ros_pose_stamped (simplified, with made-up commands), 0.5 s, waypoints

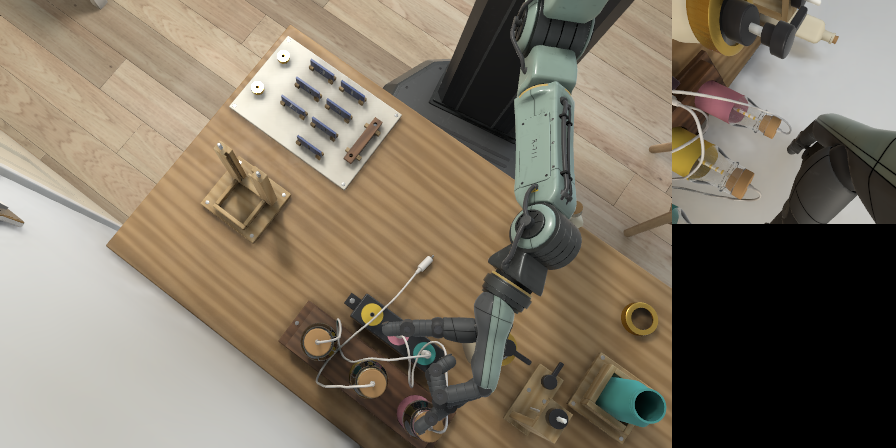R 672 44 225, 68 -69 -26, 71 71 -2, 82, tips 19 -13 147, 20 123 149, 8 53 89, -13 49 79. Camera 669 -71 1032, -17 -9 -98, -46 89 0
pose: {position: {x: 0.6721, y: 0.0442, z: 0.2251}, orientation: {x: 0.299, y: 0.737, z: -0.239, w: 0.557}}
gripper: {position: 0.0815}
thumb: {thumb_x: 0.0192, thumb_y: -0.0125, thumb_z: 0.1475}
index: {index_x: 0.0199, index_y: 0.1235, index_z: 0.1489}
middle: {middle_x: 0.0081, middle_y: 0.0527, middle_z: 0.0895}
ring: {ring_x: -0.0134, ring_y: 0.0485, ring_z: 0.0795}

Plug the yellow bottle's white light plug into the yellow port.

pose: {position: {x: 0.6557, y: 0.0528, z: 0.2241}, orientation: {x: 0.297, y: 0.782, z: -0.221, w: 0.502}}
gripper: {position: 0.0621}
thumb: {thumb_x: 0.0193, thumb_y: 0.0033, thumb_z: 0.1485}
index: {index_x: 0.0192, index_y: 0.1120, index_z: 0.1502}
middle: {middle_x: 0.0081, middle_y: 0.0529, middle_z: 0.0896}
ring: {ring_x: -0.0134, ring_y: 0.0485, ring_z: 0.0796}
